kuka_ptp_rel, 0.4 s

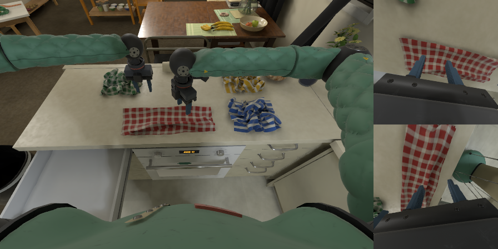R joints 80 31 -90 123 -100 90 -31, 569 13 1084, 0 0 -100, -84 -55 0, 58. L joints 89 50 -101 114 85 -80 -113, 696 208 1069, 0 0 -100, 4 -100 0, 50. Torso joints 830. Base. Head 0 55. Camera 131 2 1581, 57 0 -82, 0 -100 0

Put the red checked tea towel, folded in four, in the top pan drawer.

R: PTP_REL {A1 0.36, A2 -0.85, A3 -1.87, A4 0.33, A5 -0.66, A6 -1.08, A7 -13.09}
R: GRIP(53.2)
L: PTP_REL {A1 -0.66, A2 -1.67, A3 0.00, A4 -0.91, A5 0.11, A6 0.09, A7 0.78}
SET_torso({t1 1.7})
